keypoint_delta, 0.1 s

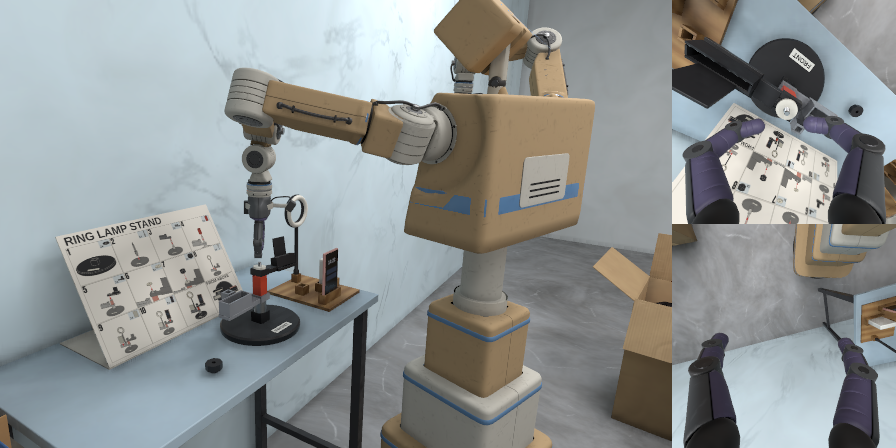R 401 106 1553, -1 100 0, -77 0 -64, 126, tips 0 -74 146, 0 74 147. L -178 364 1097, -1 100 0, 9 0 -100, 41, tips 0 29 131, 0 -28 130. Base. Camera 555, 1 25 97, 100 -3 0

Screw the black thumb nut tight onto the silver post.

R500500500 L500500500502500477498500523t500515512i500481514 B500500500
